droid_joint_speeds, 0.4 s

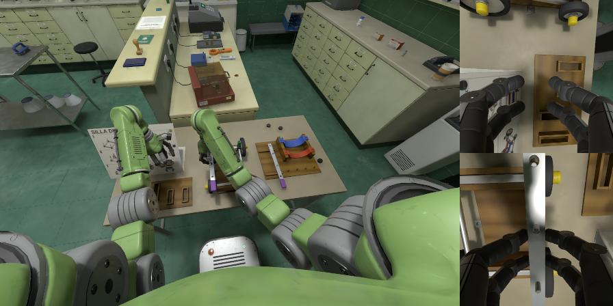R joints -28 13 38 67 109 161 47, 504 26 158, -1 1 -100, 0 100 1, 14, tips 19 -15 146, 18 16 146, -18 16 146, -18 -15 145. L joints 11 -2 76 34 127 157 108, 515 222 183, -10 -25 -96, -99 0 11, 29, tips 18 22 146, 18 -23 147, -18 -22 146, -18 23 147. Torso joints 788. Base. Head -8 56. Camera 105 -8 794, 55 -8 -83, -14 -99 0

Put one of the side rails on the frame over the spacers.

[0.01, -0.02, -0.01, -0.04, 0.24, -0.23, 0.22, 1.00, 0.000, 0.000, 0.000, 0.000, 0.000, 0.000, 0.000, 0.000, 0.000, 0.000, 0.000, 0.000, 0.00, 0.00, -0.05, 0.05, 0.00, 0.00, 0.00, 0.77, 0.000, 0.000, 0.000, 0.000, 0.000, 0.000, 0.000, 0.000, 0.000, 0.000, 0.000, 0.000, 0.009, 0.000, 0.000, 0.000, 0.00, 0.00]
